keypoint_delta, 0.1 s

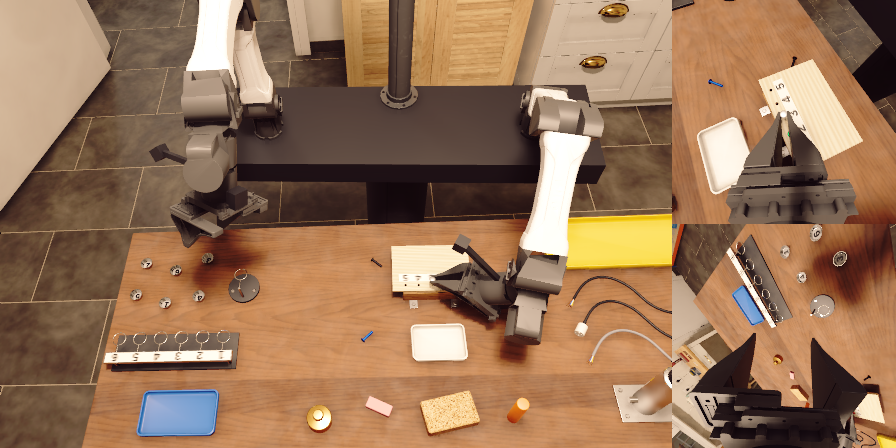R -288 797 516, -14 89 -44, 55 43 71, 75. L 122 946 485, -65 70 31, 37 -6 93, 9. Camera 1008, -6 83 55, 100 7 0

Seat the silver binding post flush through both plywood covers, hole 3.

R500500500500501500500501500 L500505500497499494504498510
